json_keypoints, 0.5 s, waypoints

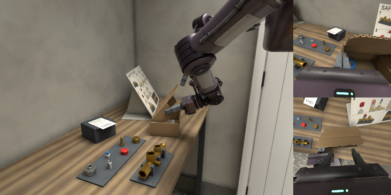R 451 -212 1083, 32 11 -94, 30 -95 -1, 61. L 475 -95 968, 88 29 -38, 32 -95 2, 2. Base. Camera 142 680 1276, 48 -83 -28, -87 -49 -2
{"right": {"points": [411.7, -225.4, 1195.5, 438.4, -173.9, 1083.0, 462.7, -251.0, 1082.5]}, "left": {"points": [369.7, -130.0, 1013.1, 478.7, -105.5, 968.0, 471.6, -84.4, 967.5]}, "base": [0.0, 0.0, 0.000]}

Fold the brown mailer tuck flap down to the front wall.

{"right": {"points": [438.1, -201.3, 1208.3, 450.5, -137.8, 1092.4, 484.6, -246.1, 1092.3]}, "left": {"points": [370.3, -130.1, 1012.9, 478.6, -104.8, 966.7, 472.1, -85.9, 966.3]}, "base": [0.8, 0.0, 0.000]}
